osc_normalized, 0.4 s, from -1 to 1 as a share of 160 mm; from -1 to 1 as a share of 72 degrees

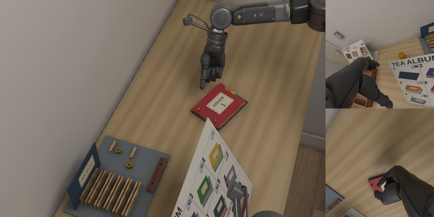R 425 -511 84, 34 83 -44, -11 -43 -90, 2, tips 15 35 124, 16 60 125, 7 43 74, -10 41 65, -22 39 59. L 588 171 318, 0 0 -100, -100 0 0, 96, tips 15 12 123, 21 -106 124, 4 -106 125, -13 -107 122, -28 -104 102. Base. Camera 649 405 1116, -6 -63 -78, -99 13 -2

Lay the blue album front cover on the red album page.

[0.487, 0.246, 0.075, -0.096, -0.185, 0.086, 0.96, 0.000, 0.000, 0.000, 0.000, 0.000, 0.000, 0.000, 0.000, 0.000, 0.000, 0.000, 0.000, 0.000, 0.000, 0.000, 0.000, 0.000, 0.000, 0.000, 0.000, 0.000, -1.00, 0.000, 0.000, 0.000, 0.000, 0.000, 0.000, 0.000, 0.000, 0.000, 0.000, 0.000, 0.000, 0.000, 0.000, 0.000, 0.000, 0.000, 0.000]
